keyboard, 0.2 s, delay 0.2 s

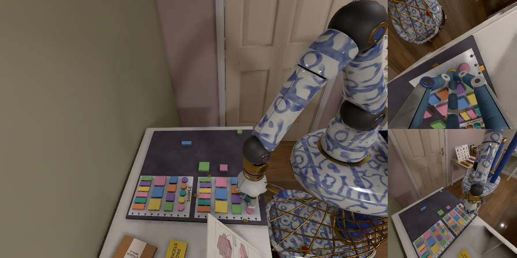R 113 684 373, -1 100 0, -90 0 -43, 0, tips 0 -5 146, 7 4 146, -4 4 146. Base. Camera 715, -7 68 73, 99 11 0

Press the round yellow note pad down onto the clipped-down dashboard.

> a1 r5 s6 z27 thumb 0 2 -2 index -3 -2 -3 middle 3 -2 -3
